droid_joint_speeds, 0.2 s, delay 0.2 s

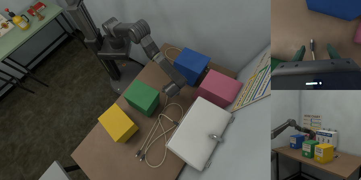R joints 42 72 35 19 87 -127, 564 -444 70, 6 39 -92, 99 -15 0, 70. Torso joints 488. Base. Camera 508 -836 946, -21 39 -90, 97 15 -17

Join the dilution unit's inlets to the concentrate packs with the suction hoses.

[0.00, 0.02, 0.07, 0.01, -0.15, 0.04, 0.37, 0.000, 0.000, 0.000, 0.00]
